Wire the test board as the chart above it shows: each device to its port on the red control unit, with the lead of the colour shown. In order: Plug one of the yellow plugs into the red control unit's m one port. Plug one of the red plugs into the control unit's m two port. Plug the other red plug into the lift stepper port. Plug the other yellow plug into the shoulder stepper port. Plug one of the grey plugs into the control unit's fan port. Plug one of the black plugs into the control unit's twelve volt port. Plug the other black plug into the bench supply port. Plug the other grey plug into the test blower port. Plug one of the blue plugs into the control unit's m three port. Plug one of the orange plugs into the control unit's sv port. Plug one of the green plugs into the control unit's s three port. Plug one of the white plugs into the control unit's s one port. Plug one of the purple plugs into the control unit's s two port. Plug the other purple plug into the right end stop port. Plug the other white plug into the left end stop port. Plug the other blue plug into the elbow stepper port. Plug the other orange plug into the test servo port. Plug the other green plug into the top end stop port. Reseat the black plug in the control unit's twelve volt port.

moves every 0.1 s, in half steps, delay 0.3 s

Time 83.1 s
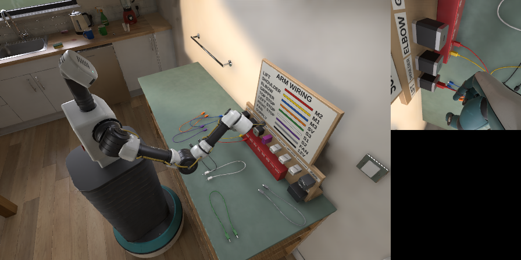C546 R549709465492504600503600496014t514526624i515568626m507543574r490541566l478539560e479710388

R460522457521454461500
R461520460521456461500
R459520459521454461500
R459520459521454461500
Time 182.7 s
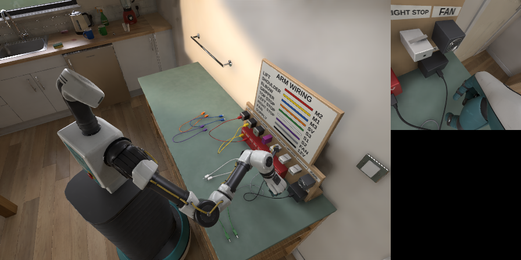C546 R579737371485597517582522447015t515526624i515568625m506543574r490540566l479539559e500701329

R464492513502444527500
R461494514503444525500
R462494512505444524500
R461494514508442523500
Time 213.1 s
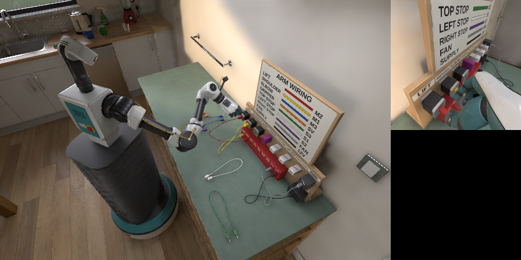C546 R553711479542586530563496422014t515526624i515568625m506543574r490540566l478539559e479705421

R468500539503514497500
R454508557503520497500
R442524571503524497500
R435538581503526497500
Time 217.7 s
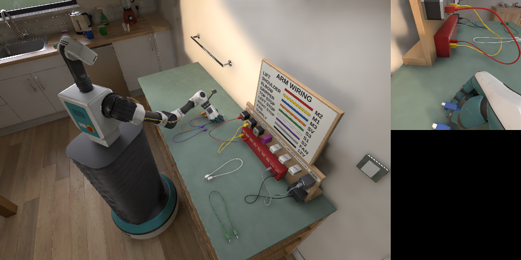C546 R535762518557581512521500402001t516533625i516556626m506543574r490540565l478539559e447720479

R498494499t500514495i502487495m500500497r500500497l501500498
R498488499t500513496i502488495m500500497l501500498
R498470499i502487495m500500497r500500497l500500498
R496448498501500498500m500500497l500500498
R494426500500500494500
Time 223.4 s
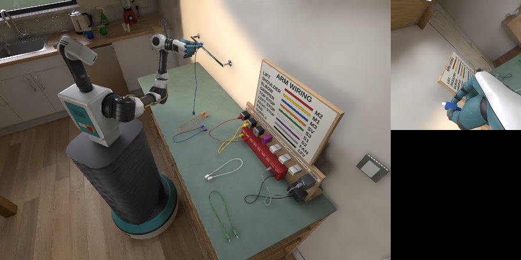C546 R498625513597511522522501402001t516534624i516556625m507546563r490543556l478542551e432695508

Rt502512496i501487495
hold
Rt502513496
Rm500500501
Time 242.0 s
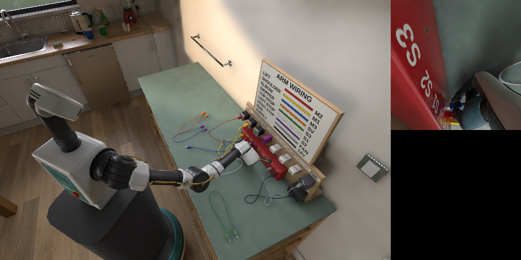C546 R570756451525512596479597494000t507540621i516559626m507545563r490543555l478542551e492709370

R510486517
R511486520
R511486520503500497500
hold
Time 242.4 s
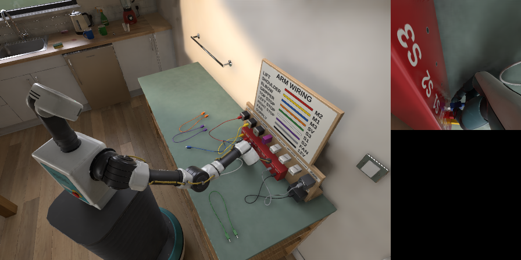C546 R571755451525511596479598494000t505541620i516559626m507545563r490543555l478542551e492709371

R507486518503502497500
hold
R506484518t514517494
hold
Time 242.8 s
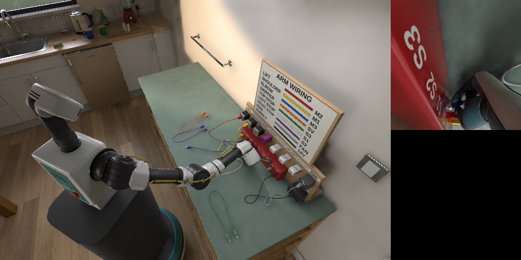C546 R572756452525511596479598495000t504544619i516560626m507545563r490543555l478542551e492708372

hold
hold
R502486516
R499486513
R495488507
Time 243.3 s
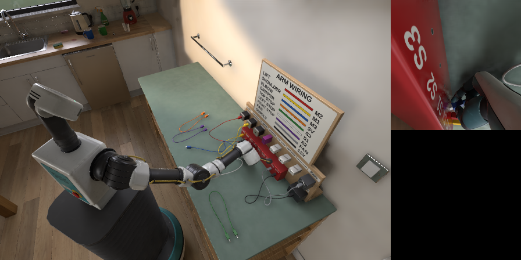C546 R572756452525511596479598495000t503545619i516560626m507545563r490543555l478542551e492707372

R490490502
R486490498
R482492497
R483492495t512521490
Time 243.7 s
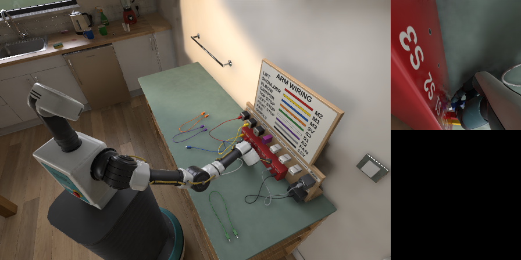C546 R571756451525510596479598495000t504543620i516560626m507545563r490543555l478542551e492710369

R484496491t511520492i504475488
Rt511513496i502485494m500501499
Rt513509498i501491497
Rt513511497
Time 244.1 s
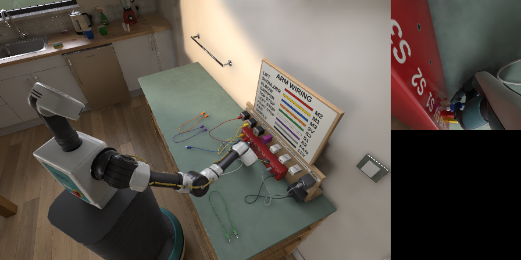C546 R568755451526509596480598496000t503539621i517555625m507545563r490543555l478542551e490713365

hold
Rt508512496
hold
Rt504512496i501487495
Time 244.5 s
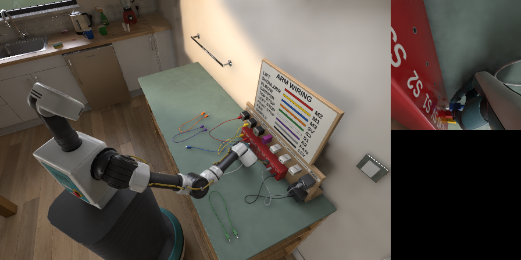C546 R568755450526509596480598496000t509538622i517559626m507546562r490543555l478542551e490713364

hold
R496492500498506504500
R494490500495510507500
R495490502494510508500
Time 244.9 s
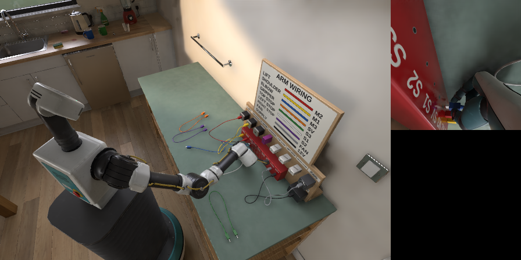C546 R568755450526509596479598496000t508538622i516559626m507546562r490543555l478542551e490713364

R500492504495508507500
R504492506
R505494504t504512496m500499501
R506496502
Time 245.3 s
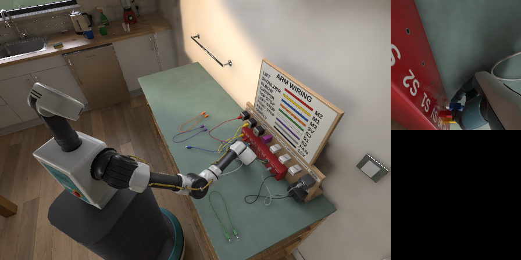C546 R569755451531514594474596494000t508537622i516559626m507546562r490543555l478542551e490714365

R504496502
hold
Rt505515495i503484494
Rt505518494i504481493
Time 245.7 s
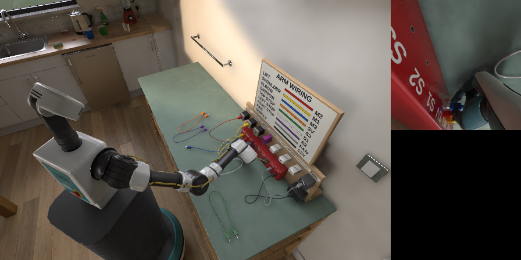C546 R570755452531514594474596494000t506538622i516559626m507545563r490543555l478542551e490712368

Rt505520492i504478491
Rt506521491i503475489
Rt507522490i502472487
R494490498t507522490i502471486
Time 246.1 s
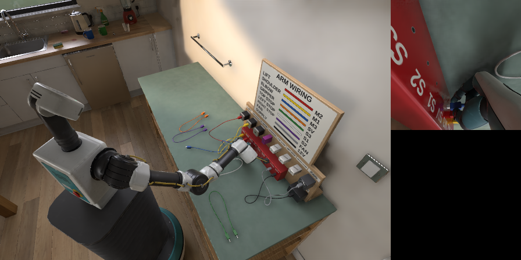C546 R570755452531515594474596494000t506542621i519559626m507545563r490543555l478542551e490712368

R489488495
R487488495t509522490i504471486
R485496494t518513497i502481491m500500499
Rt516495505i499504503
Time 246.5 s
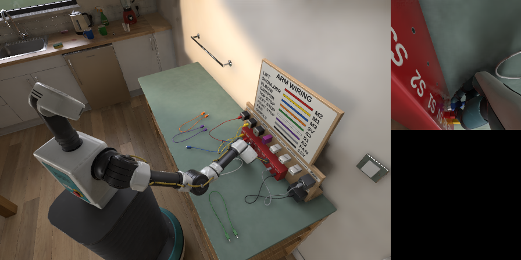C546 R569754451532514594474596494000t498548617i519545621m507545563r490543555l478542551e490713367

Rt509492506i498512508
R496496498t507497503i499507505
Rt506488507i497517509m499498512r500497510l501497509
Rt505486507i497514508r500497511
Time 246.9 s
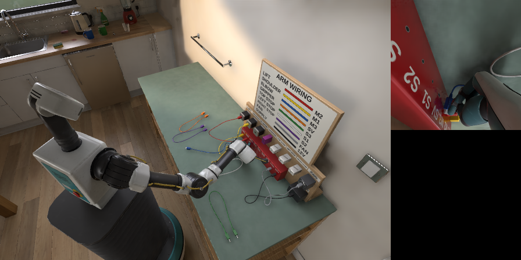C546 R568754451532514594474596494000t509553617i520534617m507545562r490543555l478542551e490714365

Rt505487506i497512506
Rt506493504i498508503
Rt507497504
hold
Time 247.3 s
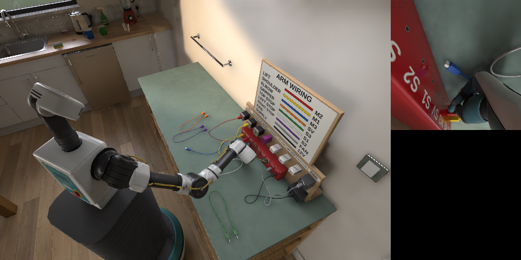C546 R568754451532514594474596494000t508549621i518540622m506543574r490540566l479539560e489714365

Rt508499502i499506502
Rt509507498i501497498m500500499r500500499l500500499
Rt510520492i503485492m500499497r500500497l500500498
Rt511530485i505476484l501500497
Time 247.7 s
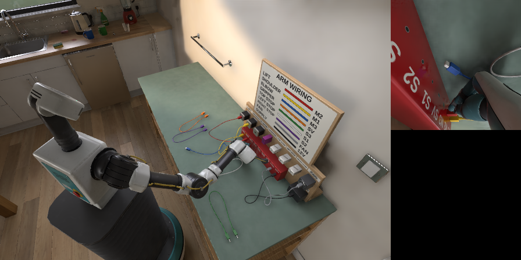C546 R568754451532514594474596494000t507546624i518542622m506544574r490540566l479539560e489714365

Ri505477484m500500497r500500497
Ri504480486m500500497r500500497l501501497
Rt511524488i504484489r500500497
Ri503485490m500500497r500500497l500500498
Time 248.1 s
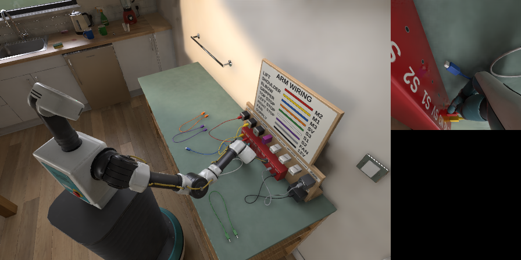C546 R568754451532514594474596494000t507553621i520534618m506546572r490540562l479539556e489714365

Rr500500497l500500498
Ri504483488l500500498
Rm500500497r500501497l500501498
Rl500501498
hold
Rm500500497r499501499l500501499
Ri503485489l500501499
Rr499501499
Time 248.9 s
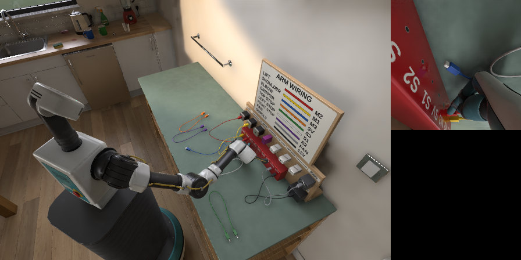C546 R568754451532514594474596494000t507554620i520533618m506549569r490541557l478541551e489714365

Rr500502499
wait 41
Ri503487490
hold
hold
Ri503487491
hold
hold
hold
hold
hold
hold
hold
hold
hold
hold
hold
hold
hold
hold
hold
hold
hold
hold
hold
hold
hold
hold
hold
hold
hold
hold
hold
hold
hold
hold
hold
hold
hold
hold
hold
Ri503486490
hold
hold
hold
hold
hold
hold
hold
hold
hold
hold
hold
hold
hold
hold
hold
hold
hold
hold
hold
hold
hold
hold
hold
hold
hold
hold
hold
hold
R496490498t511519491i503488492
R496482494t510504498i500502500m501497501r500498502l500500502
R494468489t507482503i496523506r500498506l500499503
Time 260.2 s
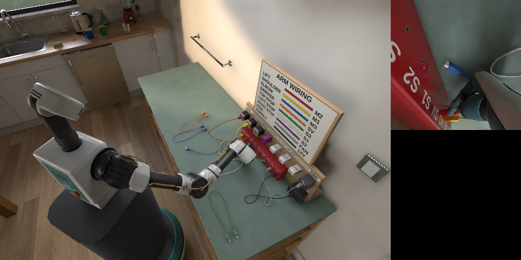C546 R568754451532514594474596494000t507555620i520533618m506549569r490543556l478541551e489714365

R490456483t505472504i495532507m500496504r500498509l501498507
R486446477500498496500t506473504i496530507m500498503l500499504
R483446473499494491500i497524506m500498503
R486454477497486481500t504492501r500500502l500500502
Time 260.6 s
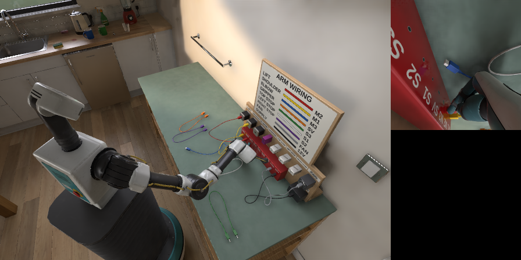C546 R567749449532514594474596494000t507547620i518543620m506546571r490541561l478540554e490714360

R492466484495478470500m500499501
R498476490491472459500
R502482494490468452500l501500501
R503482497489466450500
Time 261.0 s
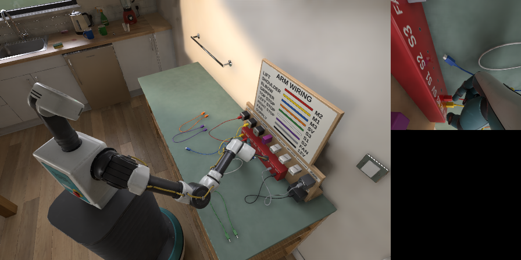C546 R565741445527514595484598491014t514526624i516567626m506544574r490540565l478540558e492713351

R503480497489466450500
R503482497488466451500
R503486497485466453500
R503488497483468452500
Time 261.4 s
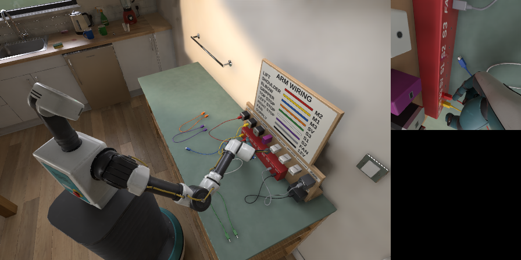C546 R565738444509516598520597483015t515525624i516567626m506544574r490540566l479540559e492713349

R502490496483468452500
R502492496483466452500
R502494496483466454500
R501494498481466453500
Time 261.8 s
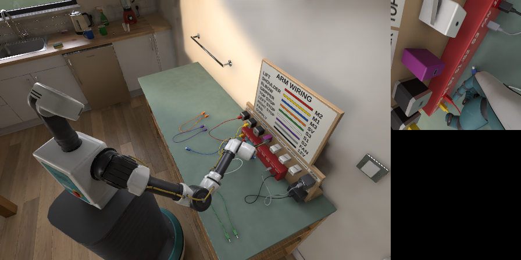C546 R566736443491529595559579482015t515525624i516567626m506544574r490540566l479540559e492713349

R499494497481466453500
R499496497478468454500
R500500496478468454500
R502502496476466453500
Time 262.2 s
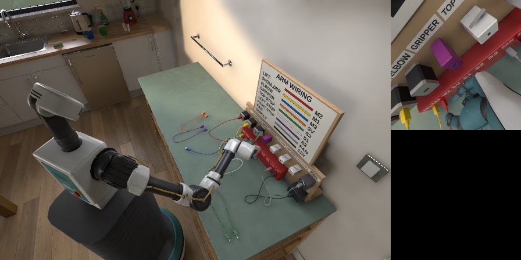C546 R566736442481545588582556489015t515525624i516567626m506544574r490540566l479540559e492713350

R500506496476466455500
R499502497476468455500
R499500497474468454500
R500496496474468454500
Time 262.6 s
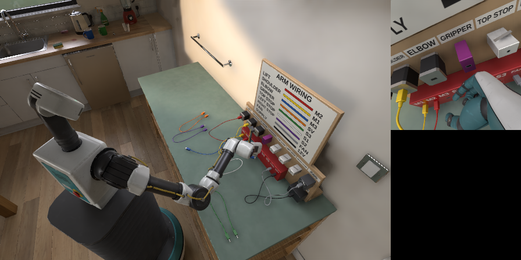C546 R567738441479565573597526504015t515525624i516567626m506544574r490540566l479540559e491714352

R500494496473468456500
R500494496472468458500
R500496496470468457500
R500498496470468457500
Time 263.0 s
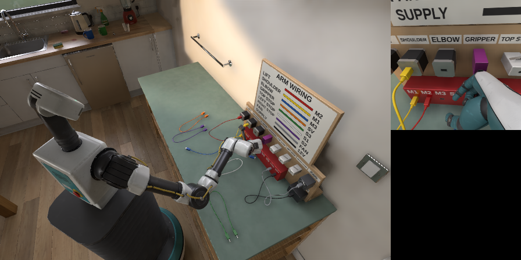C546 R568739440490585552596494528015t515525624i516567626m506544574r490540566l479540559e490716353

R500500496471472460500
R499500497483482473500
hold
hold
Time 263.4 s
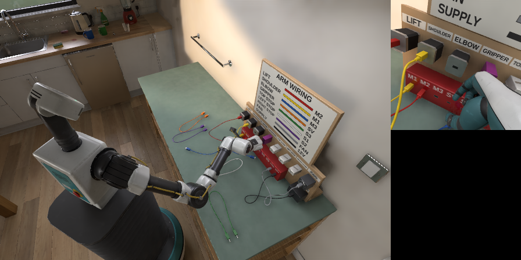C546 R569740438505594534585478549015t515525624i516567626m506544574r490540566l479540559e488717355

hold
R500500496485488483500
R500506494473476467500
R500510496467472460500
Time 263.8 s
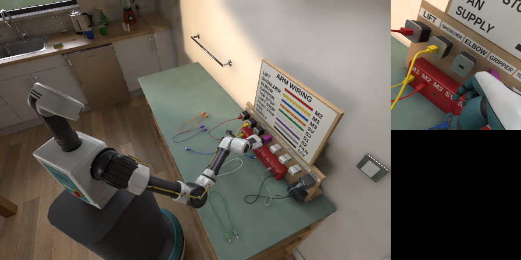C546 R569740438511595530580474555015t515525624i516567626m506544574r490540566l479540559e488717355

R500512496467472460500
R502512494469472461500
R500512494471476466500
R500508496479482474500
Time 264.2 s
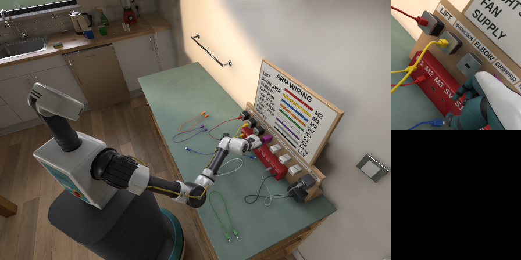C546 R571743436531594512561471574015t515525624i516567626m506544574r490540566l479540559e486720357

R499502497485488483500
hold
hold
hold
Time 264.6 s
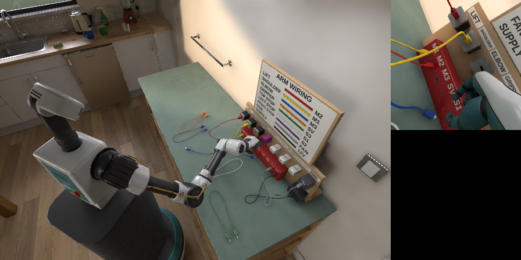C546 R572745435546589503546474585015t515525624i516567626m506544574r490540566l479540559e483721357

R496510500501500498500
R493524501501498498500
R491544501
R494552500500496500500
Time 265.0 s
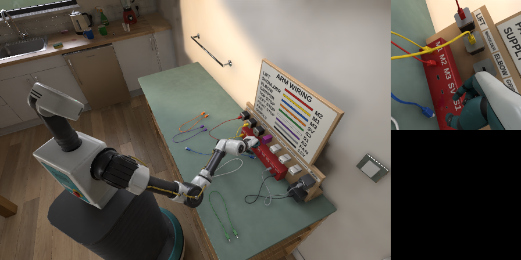C546 R572745435548588502544474586015t515525624i516567626m506544574r490540566l479540559e483722358

R496552500
R498542499
R500526500501500498500
R500514500
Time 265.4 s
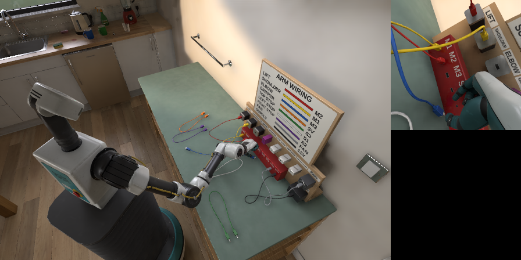C546 R571756435548588503542474587015t515525624i516567626m506544574r490540566l479540559e480724359

R498504499
hold
hold
R499504497t502504501i500494500
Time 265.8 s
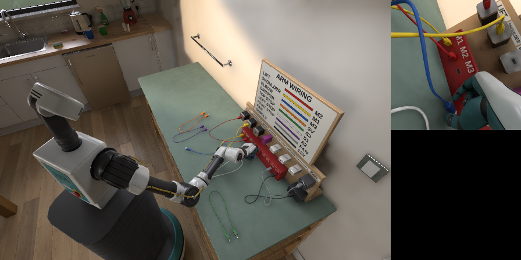C546 R571760436549587503541474587014t514526624i516567626m506544574r490540566l479540559e479725360

R499506497499500502500
Rt501504500i500494499
Rt502505500i501493500
Rt502505500
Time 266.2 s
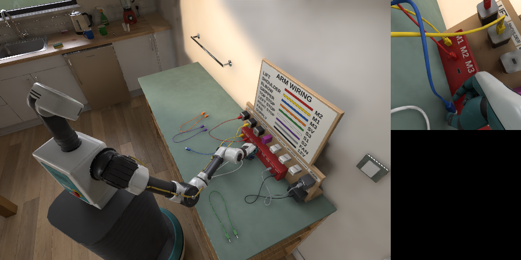C546 R571761435549587503541474587009t513529624i516563626m506544574r490540566l479540559e479725360

Rt502504500i500495500
Rt503504499i501494498
Rt504516495i503483493m500500498r500500498l500500499
Rt505526489i505473487m500500497r500500497l500500497
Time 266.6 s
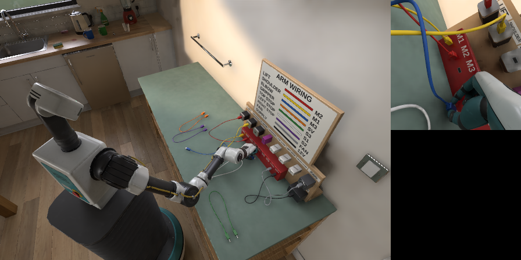C546 R571761435548588503542474587003t513533625i516558626m506544574r490540566l479540559e479725360

Rt505530487i505471485m500500497
Rt506530487i505471485m500500497r500500497
Rm500500497r500500497l501501498
Rm500500497l501501498
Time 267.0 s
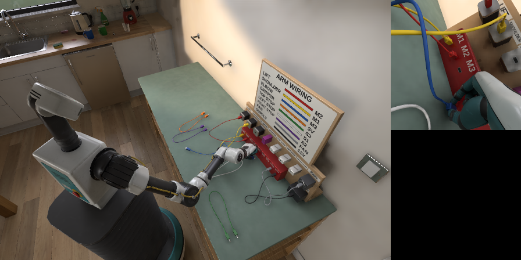C546 R572761435548588503542474587000t512535624i517556625m506544571r490540563l479540557e479725360

R498498499m500500497r500500497l500501498
R498492499
R498476499m500500497r500501497l500500498
R496456498500498500500t507526489i505474487m500500497
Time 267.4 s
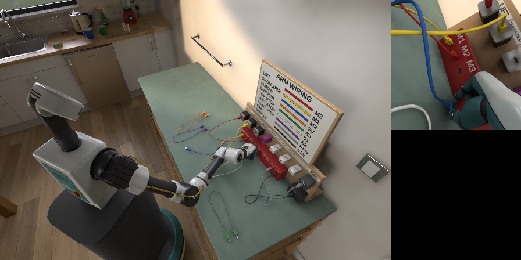C546 R571761435548588503542474587000t512535624i516556625m506544568r490540561l479541554e479725360

R492438492496494500500t506519493i503482492r500501497l500501498
R490426483488486502500t505514496i502487495m500500497l500501498
R484426471479476504500t505515495i503485494m500501498r499501498
R477436462473464508500t504516495
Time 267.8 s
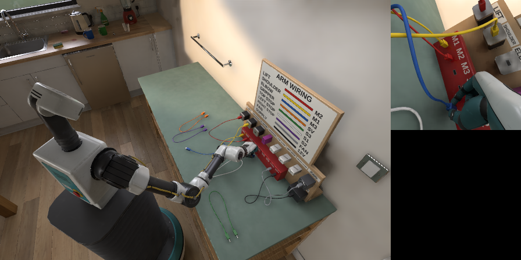C546 R571754435548588503540475588001t513534624i516556625m506544565r490541557l479541552e481723357

R471448455470454509500t503520493i503483493r499502500
R468460452471448507500t503522492i503479491
R469474450475446507500t504525490i504477489r500501500
R471484451482444507500t505528488i505474487
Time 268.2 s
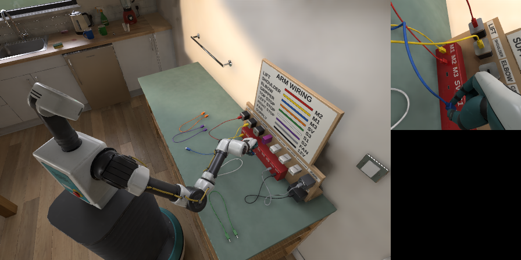C546 R567742428544590498519493598002t514534624i517556625m507545563r490542556l478542551e490715348

R471490451486442507500t505531486i505472485
R471492451491442507500
R471496451495442507500
R473502452500444504500
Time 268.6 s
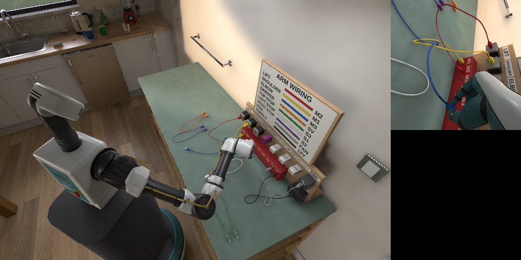C546 R560739417540592503474508596001t513534624i516555625m507545563r490543556l478542551e497703334

R476512453505446504500
R477522456509448504500
R480534461512452503500
R482544466512460503500
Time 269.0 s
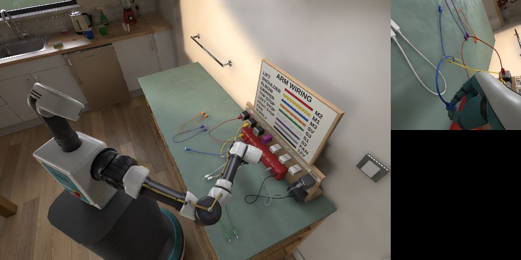C546 R555740409535592516443508582001t513534624i516556625m507545563r490543556l478542551e501689324

R487552475510472502500
R491560485506482502500t505523491i504478490
R494558493t503515495i502486495m500500499r500501499
R494548498t503514495i502487495
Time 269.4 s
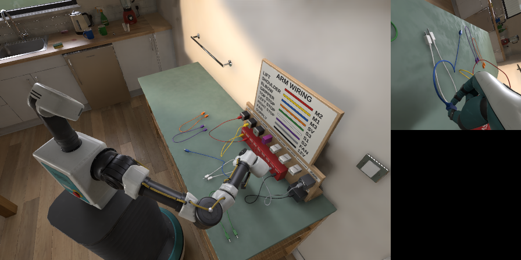C546 R551749403527591532422501563001t513534624i516556625m507545563r490543556l478542551e501689323

R498532499
R498516499t503514496
R498504499
hold
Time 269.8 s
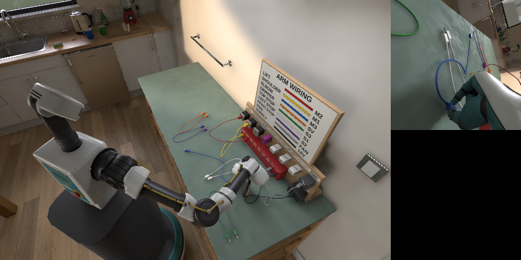C546 R551760402525591534420500560002t513534624i516556626m507545562r490544555l478542551e498698327

R496498498
hold
hold
Rt502513496i502489496m500500501
Rt501504499i501496499m500500501
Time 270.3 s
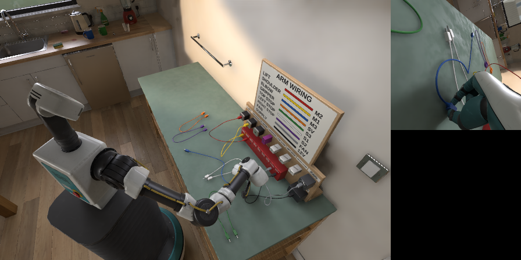C546 R551761402525591534420500560002t514533624i516556625m507545562r490544555l478542551e498698328

Rt500499500i500501500m500500499
Rt500497500i499503500m500500499
Rt500495500i499505500
Rt501491500i499512500m500499505r500498504l500499504
Rt501493500i499509500m500499504r500496505l500499503
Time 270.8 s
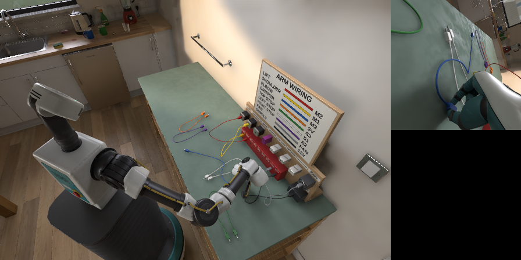C546 R551761402525591534420500560004t513532624i516557626m507545562r490544555l478542551e498698328

Rt502498500m500499508r500499505l501498506
Rt501501500m500500504r500499502l500499503
Rm500498505r500500502
Rm500499504r500500502l500500502
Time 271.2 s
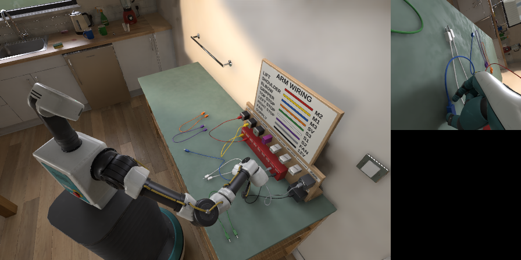C546 R551761402525591534420500560017t514524624i515568626m507544566r490541560l478540554e498699328

Rr500500502
Rr500500502
Rm499501502r500500502l501500502
Rr500500502
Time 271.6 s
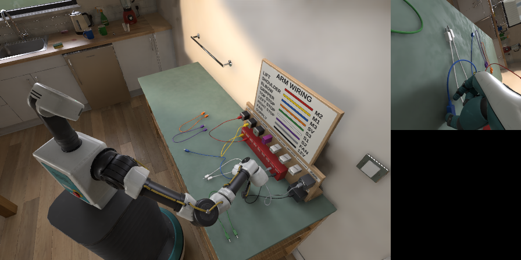C546 R551761402525591534420500560015t515525625i515568626m507542572r490541562l478540557e498699328

Rr500500502
hold
Rr500499501
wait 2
R497486501
R497474501501498498500
R497452503
